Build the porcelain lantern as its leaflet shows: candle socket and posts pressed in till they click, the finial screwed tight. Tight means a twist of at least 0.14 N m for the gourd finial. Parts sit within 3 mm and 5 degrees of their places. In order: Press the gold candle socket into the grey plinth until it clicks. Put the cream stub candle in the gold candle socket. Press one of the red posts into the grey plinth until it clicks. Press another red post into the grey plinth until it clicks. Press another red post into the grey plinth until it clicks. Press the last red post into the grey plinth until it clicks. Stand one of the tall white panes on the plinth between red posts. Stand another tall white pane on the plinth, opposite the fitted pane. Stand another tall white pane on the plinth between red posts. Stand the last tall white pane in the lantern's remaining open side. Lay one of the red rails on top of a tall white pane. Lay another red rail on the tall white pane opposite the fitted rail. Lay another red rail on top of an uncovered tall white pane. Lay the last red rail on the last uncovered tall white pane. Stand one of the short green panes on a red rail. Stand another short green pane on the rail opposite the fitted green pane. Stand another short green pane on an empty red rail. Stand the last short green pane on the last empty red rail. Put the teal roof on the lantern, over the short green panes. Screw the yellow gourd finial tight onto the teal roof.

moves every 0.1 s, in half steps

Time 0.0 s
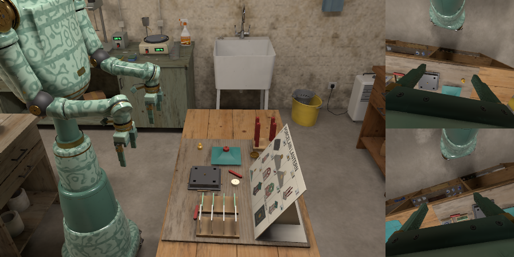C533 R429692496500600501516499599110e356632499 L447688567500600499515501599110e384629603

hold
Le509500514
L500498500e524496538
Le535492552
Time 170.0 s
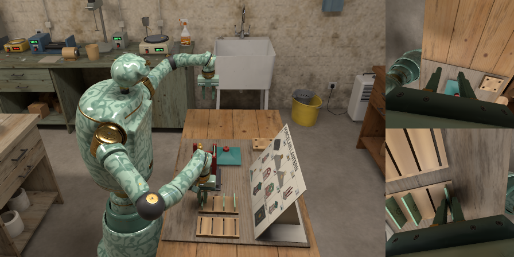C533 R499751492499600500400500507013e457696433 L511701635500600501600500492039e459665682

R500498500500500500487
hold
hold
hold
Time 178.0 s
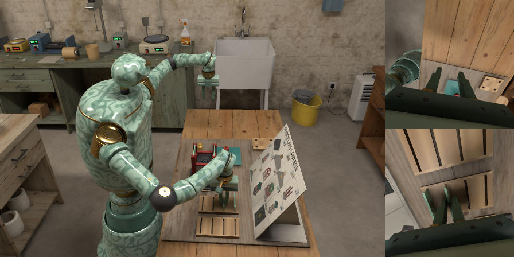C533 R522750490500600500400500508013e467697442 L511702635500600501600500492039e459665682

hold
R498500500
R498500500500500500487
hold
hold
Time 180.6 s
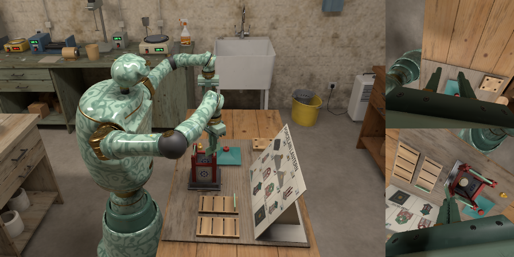C533 R512702519500600499440500580003e478650457 L511702635500600501600500492039e459665682

R473492574502564500500
R473494574502562500500
R475496572500560500500
R476498566500554500500
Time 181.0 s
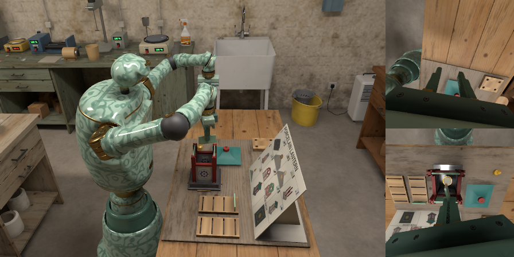C533 R506701537500600499489501599003e479641470 L511702635500600501600500492039e459665682

R484508544502538500500e505490536
R492518522502518500500
R497514507502506500500
R498504500
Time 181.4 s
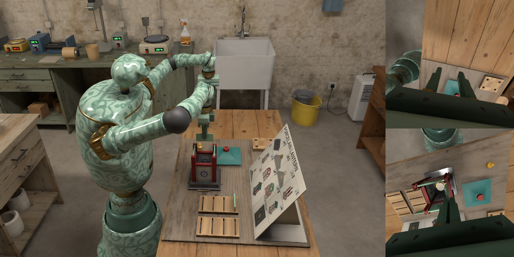C533 R504703544500600500507500600003e480640476 L511702635500600501600501492039e459665682

hold
hold
hold
hold
hold
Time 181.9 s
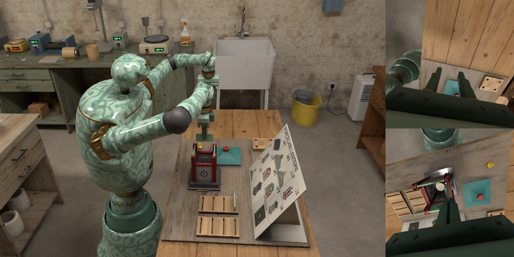C533 R503703544500600500507500600003e480640475 L511702635500600501600500492039e459665682

R498508500
R500518500
R500520500
R500516500
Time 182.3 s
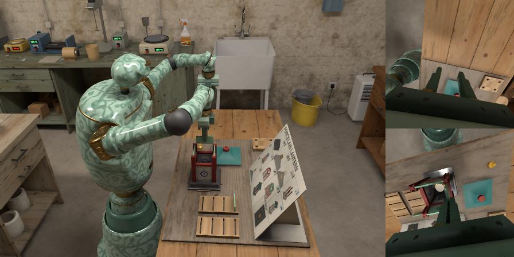C533 R503707544500600500507500600003e481642476 L511702635500600501600500492039e459665682

R500512500
R500510500
R498506498
hold
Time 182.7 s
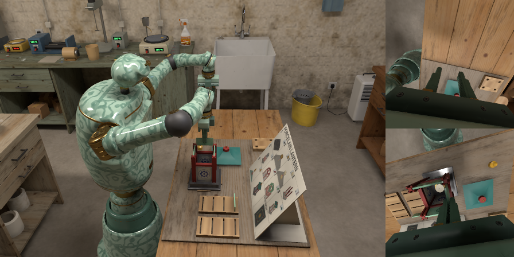C533 R504709544500600500507500600003e481643475 L511702635500600501600500492039e459665682

hold
hold
R500514500
R500530500
R498536500
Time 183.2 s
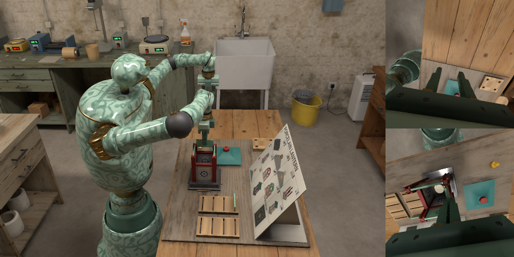C533 R504712544500600500507500600003e482645475 L511702635500600501600500492039e459665682

R498532500
R498522500
R500514500
hold
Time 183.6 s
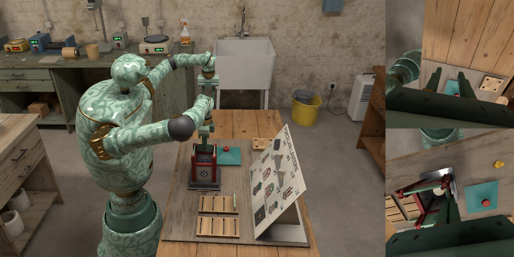C533 R503717544500600500507500600003e483648476 L511702635500600501600500492039e459665682

hold
R498500500500500500519
hold
R500500500
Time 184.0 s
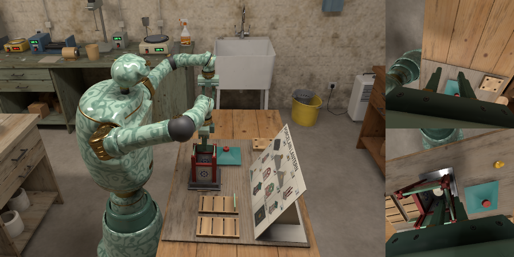C533 R503718544500600500507500600022e483648476 L511702635500600501600500492039e459665682

hold
R500496498
R498478498
R501458496500496500500
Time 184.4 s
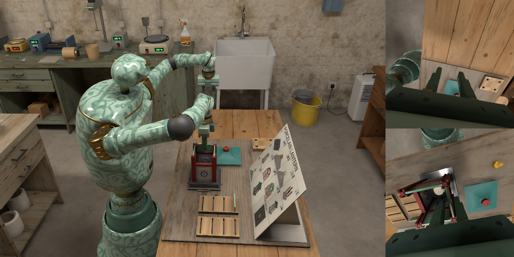C533 R503715544500600500507500600022e483647475 L511702635500600501600500492039e459665682

R512456477500480500500
R524466453500462500500
R533480435500450500500
R539490426500442500500
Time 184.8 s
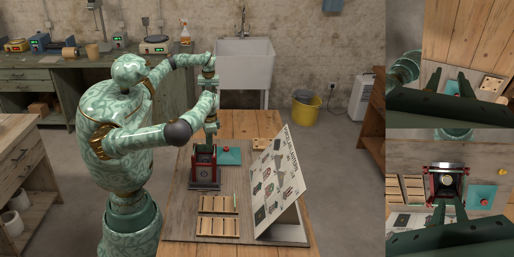C533 R509708533500600500476500597022e481647468 L511702635500600501600500492039e459665682

R541494423498438500500
R541494423498436500503
R541496423500436500500
R541496423500438500500e491542461
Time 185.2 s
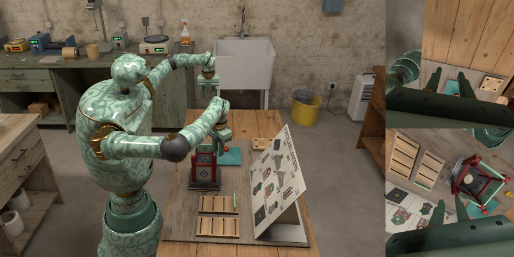C533 R519707516499600501434499575025e479655456 L511701635500600501600500492039e459665682

R541496423498438500500
R541496423498436498500
R539496426500436498500
R537500428500438500500
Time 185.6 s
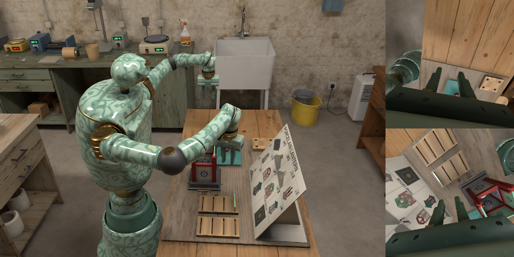C533 R527706499499600501407499536025e476663450 L511702635500600501600500492039e459665682

R533514437498444500500
R527530450498452498500
R518554466500472498500
R510574480500490498500
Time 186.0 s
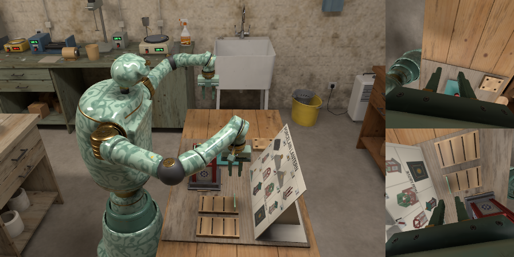C533 R533713490499600500400499508025e476672447 L511702635500600501600500492039e459665682

R504584491
R500586498
R498586502
R498582500
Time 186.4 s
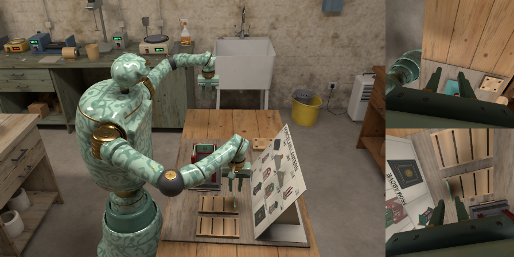C533 R533735489499600500400499507025e474684447 L511701635500600501600500492039e459665682

R498566500
R498548500
R498524502
hold
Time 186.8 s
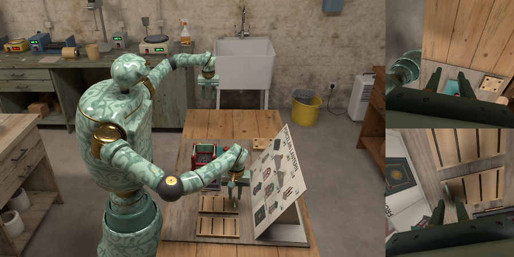C533 R533743489500600500400500507025e473690448 L511701635500600501600500492039e459665682

R498500500
hold
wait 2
R500514500500502500488
R502530500
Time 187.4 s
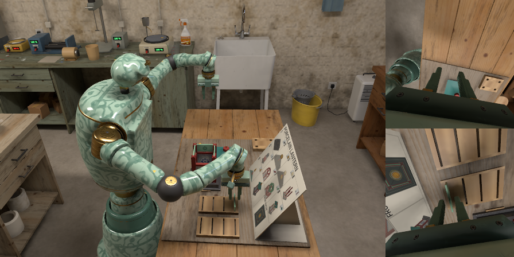C533 R533745489500600500400500508013e473691448 L511701635500600501600500492039e459665682

R500534500
R500528500
R498516500
hold
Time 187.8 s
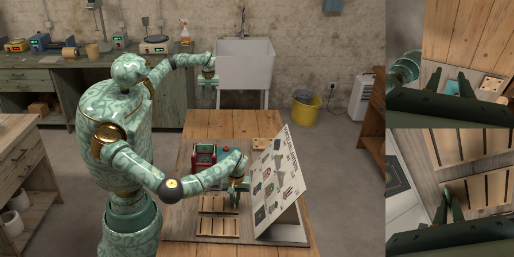C533 R533751489500600500400500508013e473694449 L511702635500600501600500492039e459665682

R500500498
hold
R498500500500500500487
hold
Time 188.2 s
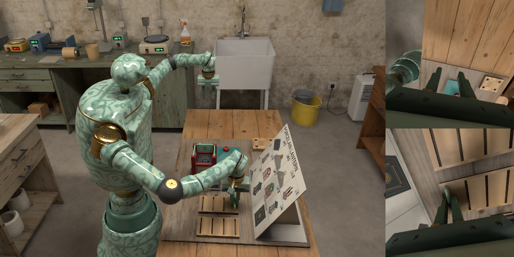C533 R533751489500600500400500508003e473694449 L511702635500600501600500492039e459665682

hold
hold
hold
hold
R500480500
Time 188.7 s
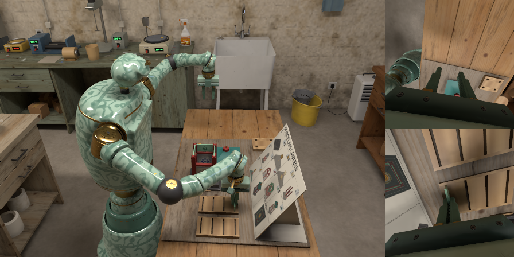C533 R533751489500600500400500508003e473694449 L511702635500600501600500492039e459665682

R500460500
R498438500
R496422503
R491408508
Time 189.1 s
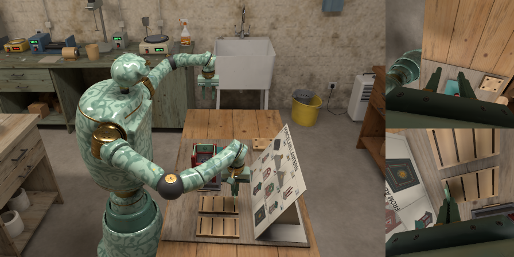C533 R533736489500600500400500508003e474688447 L511701635500600501600500492039e459665682

R483402517500504500500
R478420524500524500500
R473442528500548502500
R467454533500558502500
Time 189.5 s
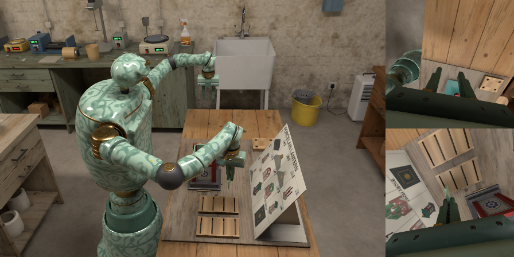C533 R528721495500600500405500532003e474676446 L511702635500600501600500492039e459665682

R464454537500562500500
R459454542500562500500e501454504
R456456545500562500500
R457458545502560502500
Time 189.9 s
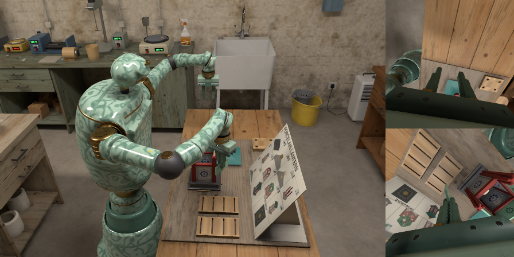C533 R519711504501600499429501571003e475665446 L511701635500600501600500492039e459665682

R457456545502562502500
R456456545500562500500
R456456545500562500500
R456458547502562502500
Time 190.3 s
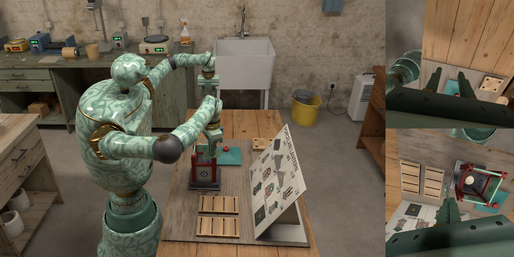C533 R511703512501600499464501593003e474651450 L511702635500600501600501492039e459665682

R457462545502560502500
R462478538500554500500
R467498531500546500500
R481518520500526500500
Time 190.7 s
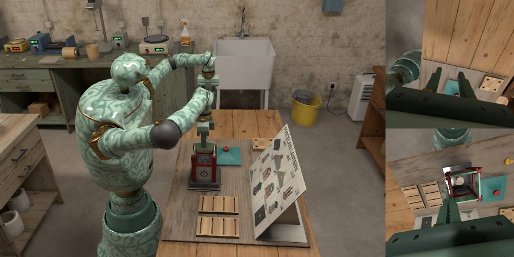C533 R502699521500600499506501600003e472641455 L511702635500600501600500492039e459665682

R493530507
R498522502
R498508500502500500500
hold
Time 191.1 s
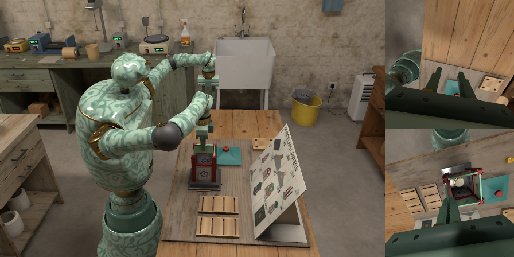C533 R502703522500600500507500600003e474643455 L511702635500600501600500492039e459665682

hold
hold
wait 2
R500508498
R500518498
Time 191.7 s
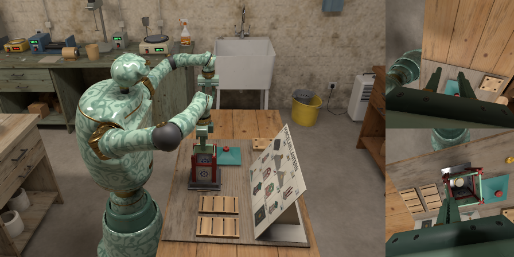C533 R502704521500600500507500600003e474643455 L511701635500600501600500492039e459665682

R500520498
R498516500
R498514500
R498510500
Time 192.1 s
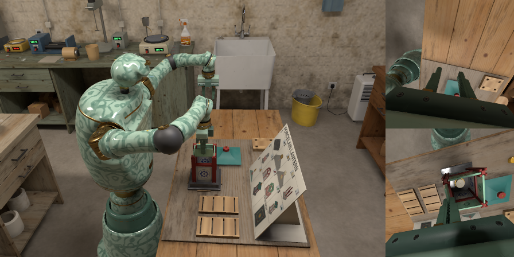C533 R502708521500600500507500600003e474645455 L511702635500600501600500492039e459665682

R500506498
hold
hold
hold
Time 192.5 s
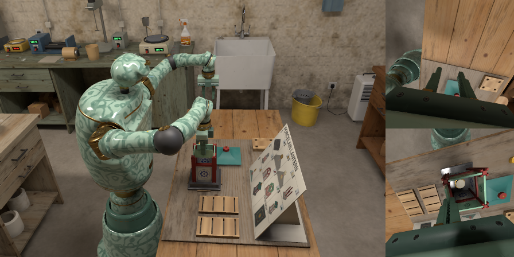C533 R502709521500600500507500600003e475646454 L511701635500600501600500492039e459665682

R500514500
R500530500
R500536500
R500532500
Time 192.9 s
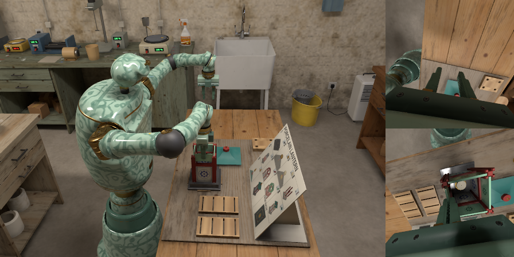C533 R502714521500600500507500600003e476649454 L511702635500600501600500492039e459665682

R500522500e506520499
R500514500e504514499
R500508500e502508498
Re500502498
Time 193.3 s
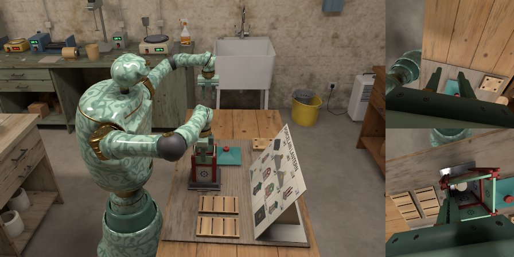C533 R502718521500600500507500600003e477652454 L511702635500600501600500492039e459665682

hold
hold
R500502500500500500519
hold
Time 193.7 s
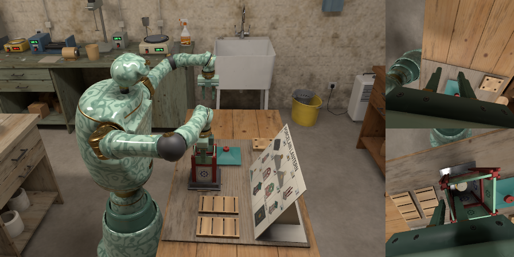C533 R502718521500600500507500600022e477652454 L511702635500600501600501492039e459665682

hold
hold
R498494500 L499500496500500500503
R498474500 L505510481500498500500
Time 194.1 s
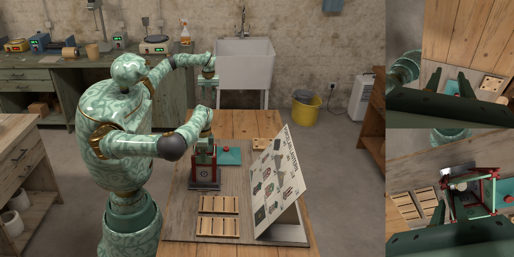C533 R502717521500600500507500600022e477652454 L511702634500600501600500493042e459665682

R497456493500500500503 L513520459500496500505
R490456459 L522530433500494500500
R481464422 L528542411500494498500
R475476397 L530546399498492498500
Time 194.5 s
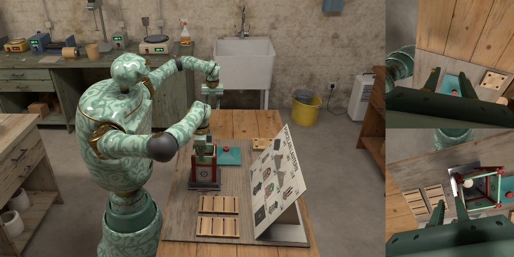C533 R499708510500600500507500600025e470647447 L516710618500600501600501497044e470664676

R471484387500500500505 L531548396498492498505
R472488385498500500500 L532548398498492498500
R472490385498500500503e415522424 L532548400498492498500
R470490385e412532431 L532548400498492498500
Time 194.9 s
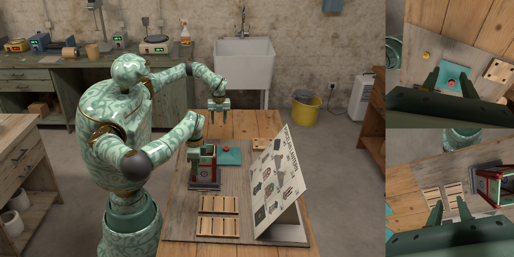C533 R493706485501600500507500600033e452650428 L523721596499600500600501503049e486666662

R470490384498500502503 L532548398500492498505
R470490384 L530548401500490498500
R470490384498502502503 L528550411498492498500
R471490387 L518548442498496498500
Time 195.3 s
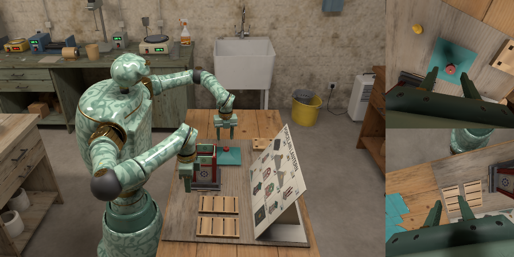C533 R487703460500600501508499600039e432657417 L530732576499600500600501509054e498671644

R472490393498500500500 L507542474498498498500
R478492417 L503524493
R486494446
R493498471 L500500500
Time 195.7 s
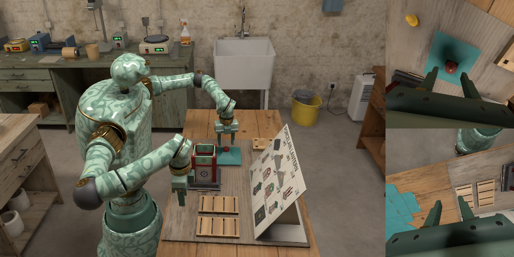C533 R483702445501600501507499600039e420663414 L530736575500600499600500510054e500674641

hold
hold
hold
L502518502500500500487
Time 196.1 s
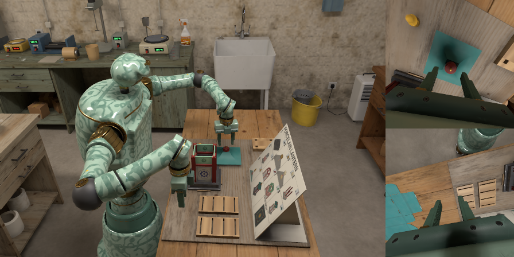C533 R483702444500600500507500600039e419663413 L530736575500600499600500510054e500674641

L504534501
L502540502
L500534500
L500518500
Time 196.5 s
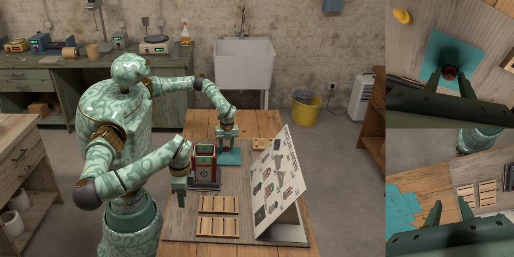C533 R483702444500600500507500600039e419663413 L531744575500600499600500509041e500679640

L498506500
hold
hold
hold
L500498500500500500460
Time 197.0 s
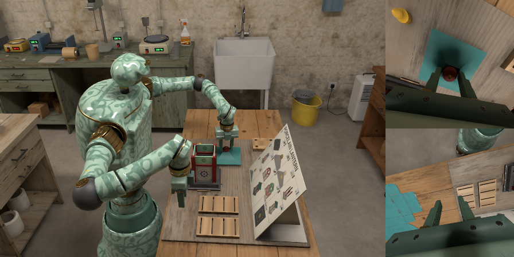C533 R483702444500600500507500600039e419663413 L531745575500600499600500510041e499680640

hold
hold
hold
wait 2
L500480500
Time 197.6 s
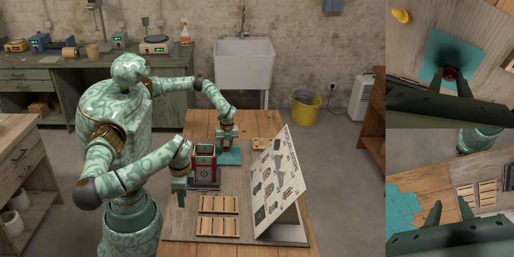C533 R483702444500600500507500600039e419663413 L531745575500600499600500509031e499680640

L500456500
R498498500 L498426500
L498402500
L497392496
